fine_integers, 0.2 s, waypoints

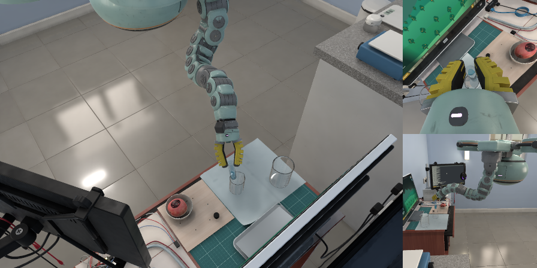R 357 -484 943, 19 -78 -60, -98 -13 -14, 16. Camera 372 -1000 1711, -12 62 -77, 99 14 -4
35700,-48414,94346,17794,-16759,10234,1639

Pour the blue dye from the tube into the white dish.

27230,-53261,92581,10221,-25000,10563,1221
